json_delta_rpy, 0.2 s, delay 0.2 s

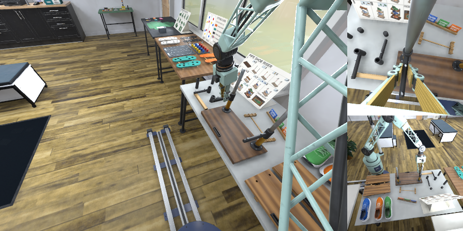R 783 392 172, 26 -18 -95, -57 -82 0, 18. Base. Head 37 48. Camera 43 258 731, 53 41 -74, 61 -80 0

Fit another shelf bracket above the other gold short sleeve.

{"arm": {"position": {"x": -0.1, "y": 0.2, "z": -1.0}, "grip": 0.22}}
